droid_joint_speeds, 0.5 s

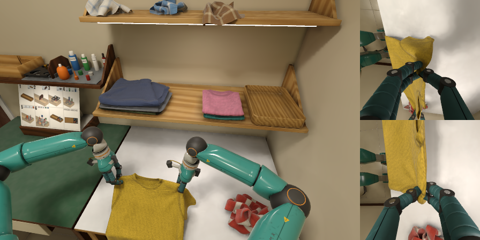R joints 110 67 -67 107 -72 84 -113, 475 -110 928, -7 24 -97, 100 -1 -7, 0, tips 0 -4 146, 12 6 148, -12 5 147. L joints 113 74 -73 108 -68 82 60, 475 153 934, -7 -24 -97, 100 1 -7, 0, tips 0 4 146, 12 -3 148, -12 -4 147. Torso joints 384. Base. Camera 47 -175 1601, 79 11 -60, 14 -99 -1

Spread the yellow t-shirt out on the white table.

[-0.03, -0.24, -0.16, -0.42, -0.24, -0.04, -0.24, 1.00, 0.000, 0.000, 0.000, 0.000, 0.000, 0.000, 0.000, 0.000, 0.000, -0.08, -0.27, -0.10, -0.40, -0.26, -0.05, -0.19, 1.00, 0.000, 0.000, 0.000, 0.000, 0.000, 0.000, 0.000, 0.000, 0.000, 0.003, 0.000, 0.000, 0.000]
